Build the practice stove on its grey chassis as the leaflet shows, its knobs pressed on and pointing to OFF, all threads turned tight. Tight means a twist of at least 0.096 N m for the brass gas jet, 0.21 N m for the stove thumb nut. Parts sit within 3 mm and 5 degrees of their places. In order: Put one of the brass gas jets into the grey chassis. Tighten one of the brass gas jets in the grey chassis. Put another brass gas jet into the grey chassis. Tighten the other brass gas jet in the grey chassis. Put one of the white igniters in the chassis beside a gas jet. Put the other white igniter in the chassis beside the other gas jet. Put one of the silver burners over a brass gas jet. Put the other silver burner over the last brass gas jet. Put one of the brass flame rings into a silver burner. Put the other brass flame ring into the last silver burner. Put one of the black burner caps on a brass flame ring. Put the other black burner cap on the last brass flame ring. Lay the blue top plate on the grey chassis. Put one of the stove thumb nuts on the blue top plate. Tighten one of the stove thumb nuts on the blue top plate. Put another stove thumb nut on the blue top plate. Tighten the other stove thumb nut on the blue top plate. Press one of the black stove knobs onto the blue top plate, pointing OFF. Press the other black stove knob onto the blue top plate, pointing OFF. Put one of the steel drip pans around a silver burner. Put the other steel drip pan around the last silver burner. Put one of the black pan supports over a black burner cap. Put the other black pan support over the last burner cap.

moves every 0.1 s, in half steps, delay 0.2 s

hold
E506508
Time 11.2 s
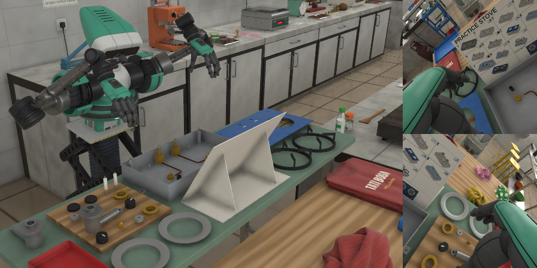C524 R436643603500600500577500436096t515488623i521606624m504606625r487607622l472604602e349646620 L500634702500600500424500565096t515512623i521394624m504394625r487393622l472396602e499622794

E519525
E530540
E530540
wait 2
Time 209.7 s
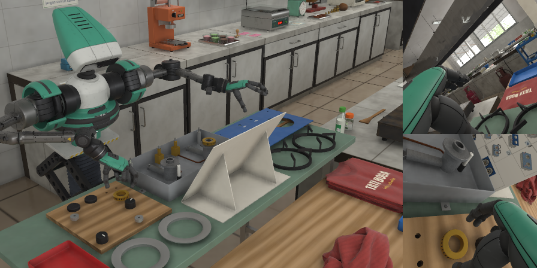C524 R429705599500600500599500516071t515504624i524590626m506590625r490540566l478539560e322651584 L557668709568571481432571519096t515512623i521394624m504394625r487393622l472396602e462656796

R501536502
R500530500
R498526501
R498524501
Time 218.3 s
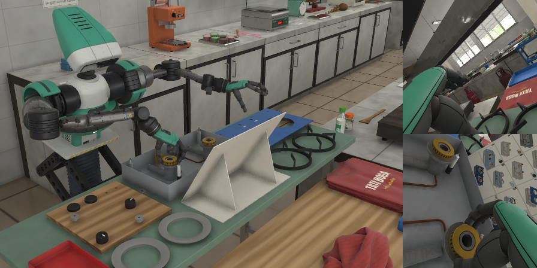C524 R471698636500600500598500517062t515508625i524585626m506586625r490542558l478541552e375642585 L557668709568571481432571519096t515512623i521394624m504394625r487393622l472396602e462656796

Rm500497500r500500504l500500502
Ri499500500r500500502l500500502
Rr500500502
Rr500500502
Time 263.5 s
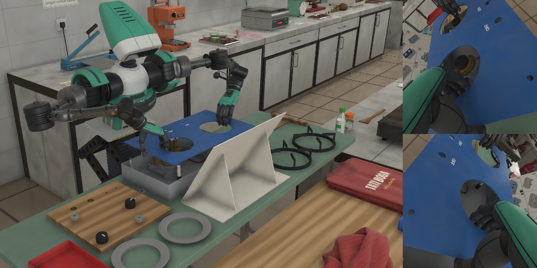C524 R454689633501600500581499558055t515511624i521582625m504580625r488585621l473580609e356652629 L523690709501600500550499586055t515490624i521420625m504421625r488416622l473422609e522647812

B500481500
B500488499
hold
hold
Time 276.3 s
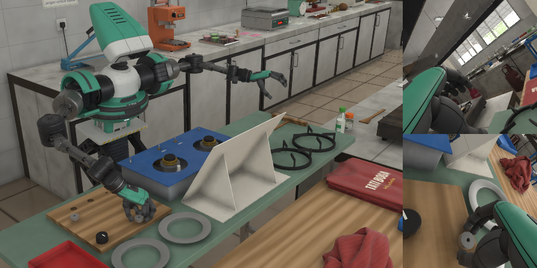C524 R450714562500600500599500517034t515523624i523571625m506572625r490540566l478539560e371660615 L586667744568571480432571519073t515497625i521409626m504409625r488409622l473409608e490657830

Rt500505500i500495500m500495500
Rt500505500i500495500m500495500
Rt500501500i500499500m500499500
Rt501511497i500496498m500496498r500500499l501500499
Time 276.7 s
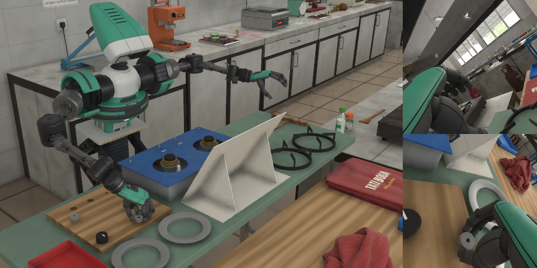C524 R450714562500600500599500517024t515527625i523566626m506566625r490540566l478539560e371660615 L586667744568571480432571519073t515497625i521409626m504409625r488409622l473409608e490657830

Rt502521493i499491497m499492496r500500497l501500497
Rt503526490i498487496m499489495
Rt502524491r500500497l501500497
Ri498485495m500488495r500500497l501500497
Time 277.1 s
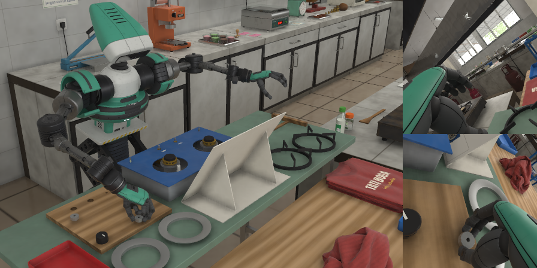C524 R450714562500600500599500517020t515529624i524565625m506564625r490540564l479539558e371660615 L586667744568571480432571519073t515497625i521409626m504409625r488409622l473409608e490657830

Rt502523492r500500497
Rr500500497l500500498
Rr500501497l500500498
hold
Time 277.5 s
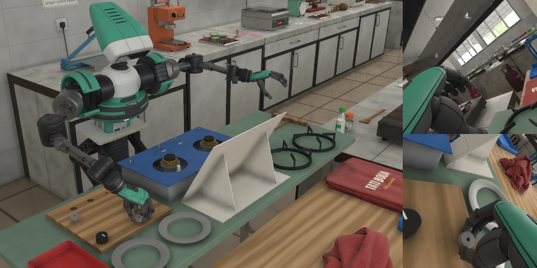C524 R450714562500600500599500517019t515530624i525565625m506564625r490540560l479539555e371660615 L586667744568571480432571519073t515497625i521409626m504409625r488409622l473409608e490657830

Rr500501498l500501498
hold
hold
R501482501500498500500r499501499l500501499
R503464503500494500500
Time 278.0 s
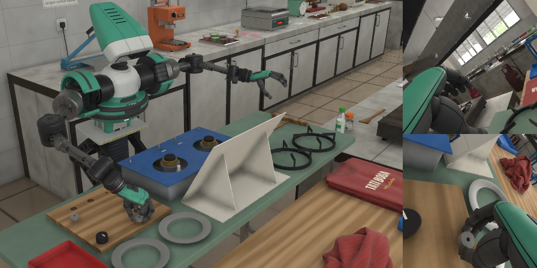C524 R450714562500600500599500517019t515530624i525565625m506564625r490541557l479540552e371660615 L586667744568571480432571519073t515497625i521409626m504409625r488409622l473409608e490657830

R512446516500486500500
R524438532501476501500r500501499l500501500e520474498
R541438555500468500500e523474498
R550448571500464500500e530482497
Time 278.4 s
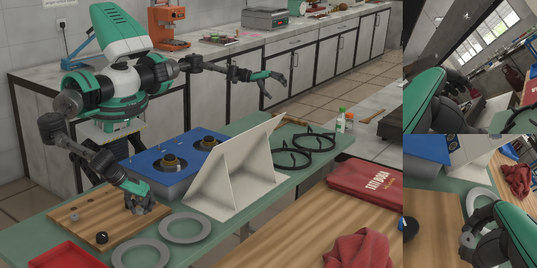C524 R452706564500600500597500524019t515530624i525565625m506564625r490542556l478541551e371659615 L585667744568571480432571519073t515497625i521409626m504409625r488409622l473409608e490657830

R556460584500462500500e530488500
R556468589503462500500e533490500
R553476592503462500500e534494502
R552482593500462500500e534498502
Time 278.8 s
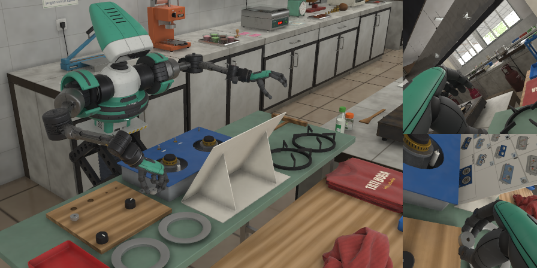C524 R462696579500600499587500548019t515530624i525565625m506564625r490543556l478542551e377654615 L586667744568571480432571519073t515497625i521409626m504409625r488409622l473409608e490657830

R551484596500462500500e537498505
R546490599500462500500e541500504
R544490600501462499500e538498506
R540492601503462500500e538498509
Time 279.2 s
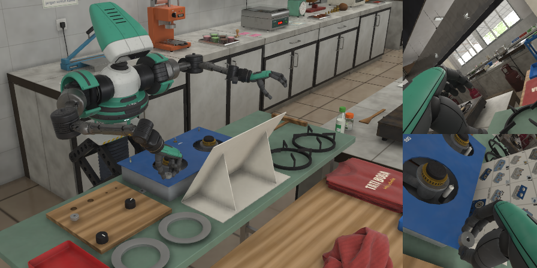C524 R473692599500600499571501571019t515530624i525565625m506564625r490543556l478542551e384653615 L586667744568571481432571519073t515497625i521409626m504409625r488409622l473409608e490657830

R537492601503462500500
R534492604500462500500
R530492605500462500500
R527492605500462500500e544498517
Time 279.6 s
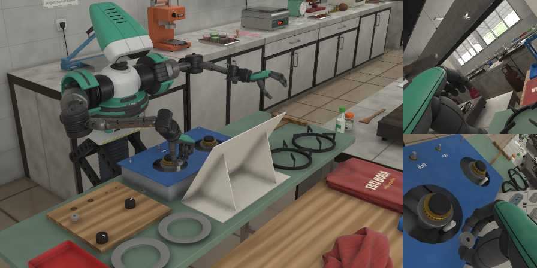C524 R481691617500600500551500586019t515530624i525565625m506564625r490543556l478542551e392653617 L586667744568571481432571519073t515497625i521409626m504409625r488409622l473409608e490657830

R524492605501464499500e547496517
R521492607501464499500e547496520
R517492609501462501500e552498526
R515490607501462501500e552496528
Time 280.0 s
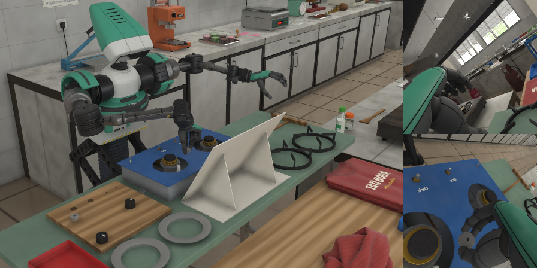C524 R487690642500600500523500597019t515530624i525565625m506564625r490543556l478542551e402653620 L586667744568571481432571519073t515497625i521409626m504409625r488409622l473409608e490657830

R511492605501464499500e551498530
R507494598501466499500e548498530
R504492580500472500500
R501496558500480500500
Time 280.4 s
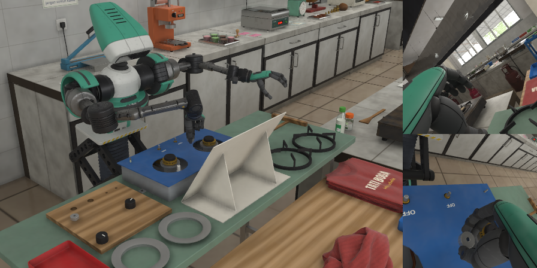C524 R490688662500600500499500600019t515530624i525565625m506564625r490543556l478542551e413652626 L586667744568571481432571519073t515497625i521409626m504409625r488409622l473409608e490657830

R501496531t503524492i497485495
hold
hold
hold
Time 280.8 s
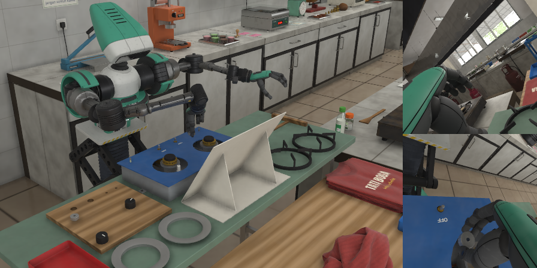C524 R490687675500600500484500599019t515530624i524564625m506564625r490543556l478542551e419652630 L586667744568571480432571519073t515497625i521409626m504409625r488409622l473409608e490657830

R499498499500498500500
hold
B499502500
B495508501
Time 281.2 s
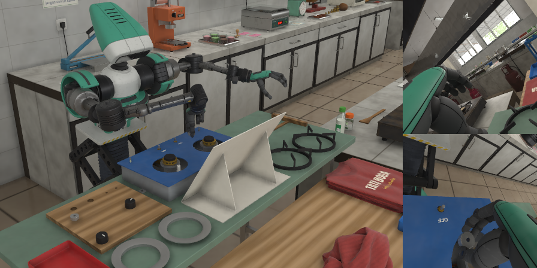C524 R490687675500600500483500599020t515529624i524564625m506563625r490543556l478542551e420652630 L586667744568571480432571519073t515497625i521409626m504409625r488409622l473409608e490657830

R500500503 B489515502
B484523503
B480529504
B476534504
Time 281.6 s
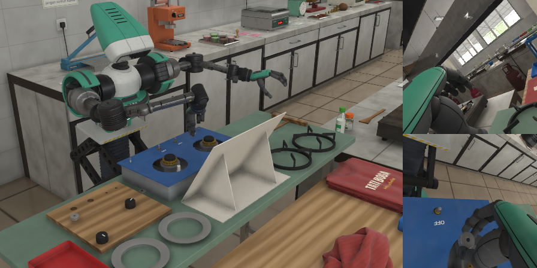C524 R491688680500600501483499598020t515529624i524564625m506563625r490543556l478542551e420652634 L586667749568571481432570519073t515497625i521409626m504409625r488409622l473409608e490657834

B474537504
B474538504
B474537505
B476534505
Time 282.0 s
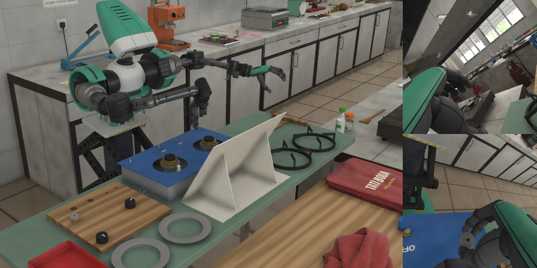C524 R494688699500600500481500598020t515529624i524564625m506563625r490543556l478542551e424652651 L588667769568571482431571518073t515497625i521409626m504409625r488409622l473409608e491657852

B479530504
B484524503
B488517502
Rt503525491i497485495m500490496 B494509501
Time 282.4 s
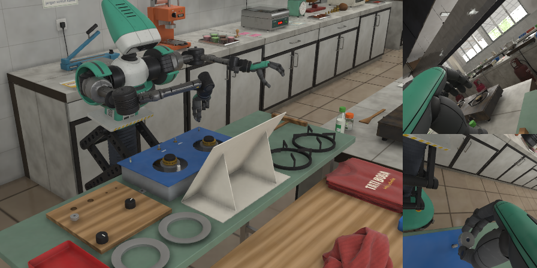C524 R496687716500600500480500598019t515529624i524564625m506563625r490543556l478542551e427652669 L590667787568571482431571517073t515497625i521409626m504409625r488409622l473409608e491657871

hold
hold
hold
hold
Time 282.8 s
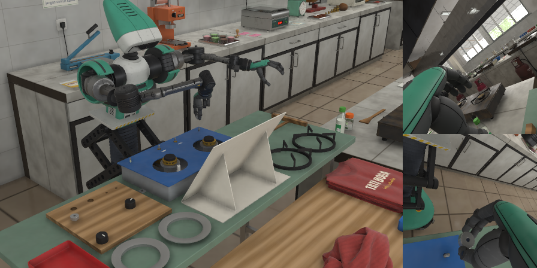C524 R497687722500600500480500598020t515529624i524564625m506564625r490543556l478542551e428652675 L590667793568571482431571517073t515497625i521409626m504409625r488409622l473409608e492657877

hold
R492488494500504500500
R487482485500508500500
R488494486500508500500
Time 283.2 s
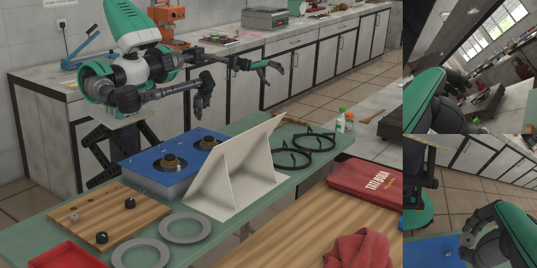C524 R497687721500600500480500598020t515529624i524564625m506564625r490543556l478542551e428652674 L590667793568571483431571517073t515497625i521409626m504409625r488409622l473409608e492657876

R493510495500500500500
R498512501500480500500
R501504502500456500500
R501500502500432500500e551490546
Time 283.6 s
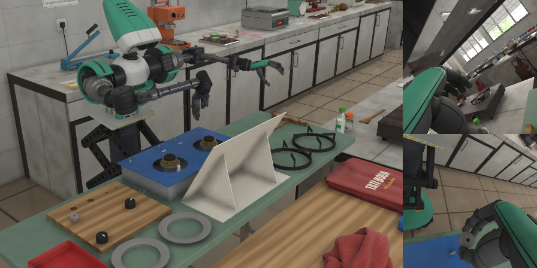C524 R495687719500600500482500598020t515529624i524564625m506564625r490543556l478542551e425652672 L590667793568571483431571517073t515497625i521409626m504409625r488409622l473409608e492657876

R498500501500414500500e558470556
R498498501498404501500e554452564
R498498501497402500500e548444567
R501498502499404498500e538422570
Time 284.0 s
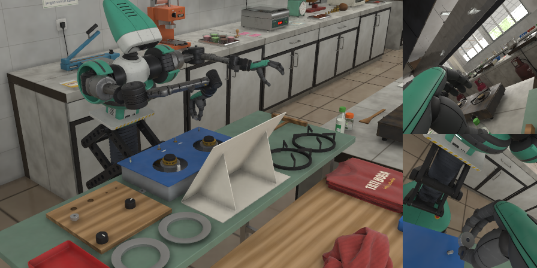C524 R495687719500600501442500582020t515529624i524564625m506564625r490543556l478542551e434650680 L590667793568571483431571517073t515497625i521409626m504409625r488409622l473409608e492657876

R500498500500408500500e526410572
R499498498498422501500e516426562
R499496498500440500500e508454540
R500498500500466500500
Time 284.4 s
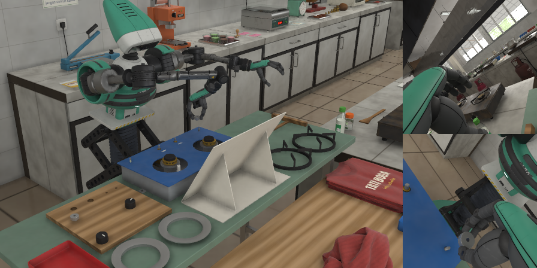C524 R495687719500600500402500519020t515529624i524564625m506564625r490543556l478542551e442635694 L590667793568571483431571517073t515497625i521409626m504409625r488409622l473409608e492658876

hold
hold
hold
hold
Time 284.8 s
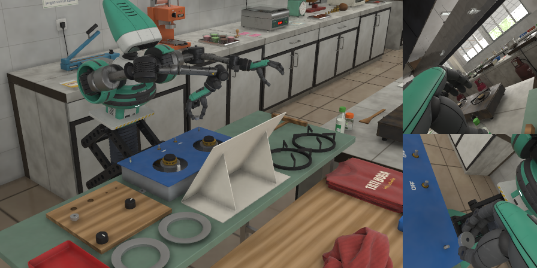C524 R495687719500600500400500498020t515529624i524564625m506564625r490543556l478542551e443629700 L590667793568571483431571517073t515497625i521409626m504409625r488409622l473409608e492657876

hold
R499500498
hold
R499500498
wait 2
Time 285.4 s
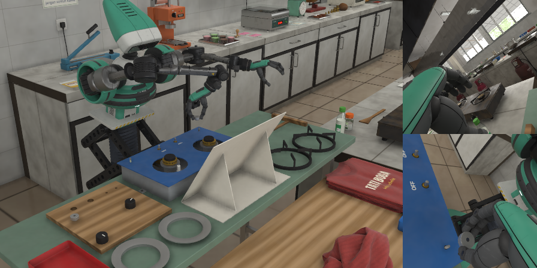C524 R495687719500600500400500498020t515529624i524564625m506564625r490543556l478542551e443630700 L590667793568571483431571517073t515497625i521409626m504409625r488409622l473409608e492657876

R508514491
R514530483
R511536485
R506530492
R502516499
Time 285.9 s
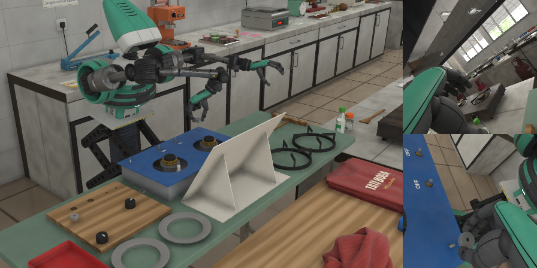C524 R497690717500600500400500498020t515529624i524564625m506564625r490543556l478542551e444632700 L590667793568571483431571517073t515497625i521409626m504409625r488409622l473409608e492657877

hold
hold
hold
R498502501502500499500e501510492
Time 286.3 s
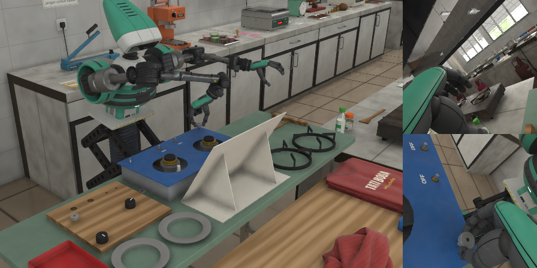C524 R498695716500600500400500499020t515529624i524564625m506564625r490543556l478542551e445635700 L590667793568571483431571517073t515497625i521409626m504409625r488409622l473409608e492657876

R498504501e498514488
R497506500e498510491
R497504500e498506494
R497504503
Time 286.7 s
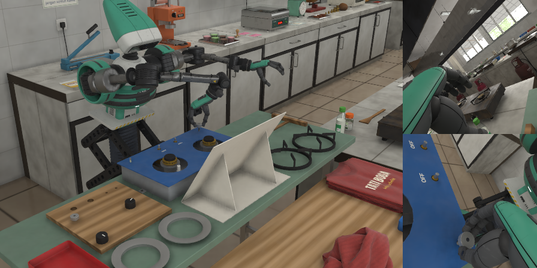C524 R497695717500600500400500498020t515529624i524564625m506564625r490543556l478542551e445636699 L590667793568571483431571517073t515497625i521409626m504409625r488409622l473409608e492658876

R498502504
R498504501
hold
R499506498
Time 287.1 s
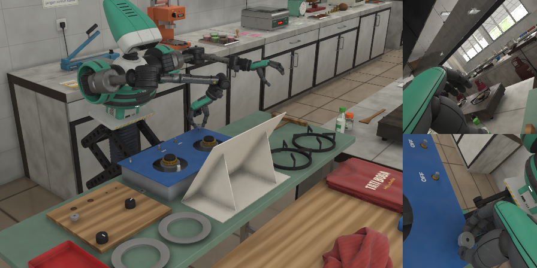C524 R497696717501600500400501499020t516529624i524564625m506563625r490543556l478542551e445637698 L590667793568571483431571517073t515497625i521409626m504409625r488409622l473409608e492658876

R500506500
hold
hold
R500500500
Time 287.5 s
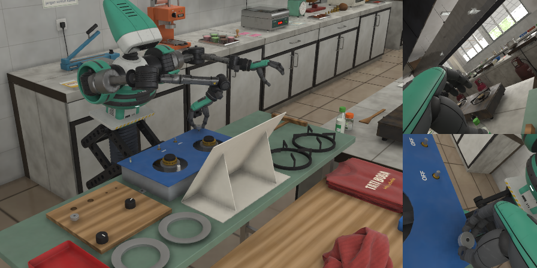C524 R497697717500600500400500498020t516529624i524564625m506563625r490543556l478542551e445638698 L590667793568571483431571517073t515497625i521409626m504409625r488409622l473409608e492658876

hold
hold
R498506501
R498512501t502525491e505518496
R500510500
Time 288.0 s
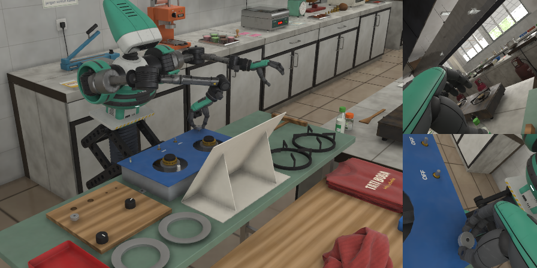C524 R497698717500600500400500498020t516529624i524564625m506563625r490543556l478542551e445638698 L590667793568571483431571517073t515497625i521409626m504409625r488409622l473409608e492658876

hold
hold
R498504501500524500500t501522493i497486496m500493498
R498504501501550502500t501520494i498487496m500494498e495532478
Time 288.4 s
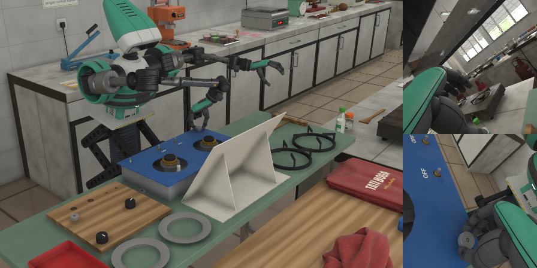C524 R497699717500600500400500498020t516529624i524564625m506563625r490543556l478542551e445640698 L590667793568571483431571517073t515497625i521409626m504409625r488409622l473409608e492657876

R499504498501578502500t501518494i498488496
R499504498500596500500t501517494i498489496m500495498
R498504501500606500500t502517495i498490497
R498504501501610502500t504516495i499491497
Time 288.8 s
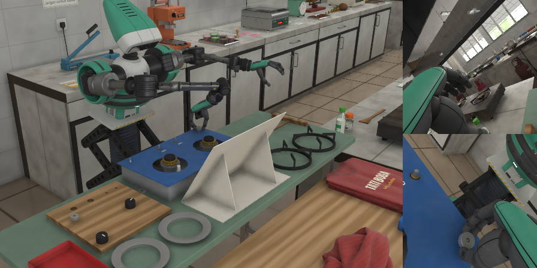C524 R497699716500600500408500538020t513529624i523564625m507564625r490543556l478542551e443644693 L590667793568571483431571517073t515497625i521409626m504409625r488409622l473409608e492657876

R500504500503610500500t504516496i499492498
R500504500502610499500m500496499e419500422
R500502500500610500500
R500502500501610502500e410480440
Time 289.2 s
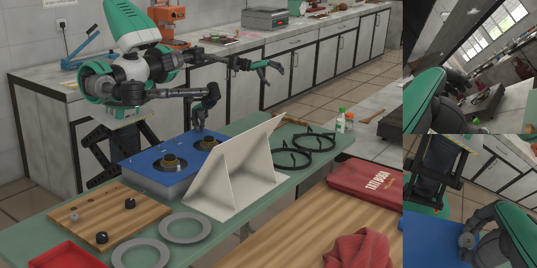C524 R497699717500600500461500592020t514528624i523564625m507563625r490543556l478542551e433647679 L590667793568571483431571517073t515497625i521409626m504409625r488409622l473409608e492658876

R500504500503610500500
R499504498502608499500e421454465
R499502498502602499500
R500502500500596500500
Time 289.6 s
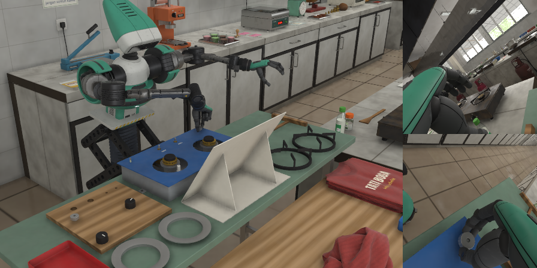C524 R497699717500600500537500593021t514528624i523564625m507564625r490543556l478542551e416643667 L590667793568571483431571517073t515497625i521409626m504409625r488409622l473409608e492657876

R500504500500586500500t504514496m500495498e478410521
R500502500502574499500
R498502501502566499500
R498502501500564500500
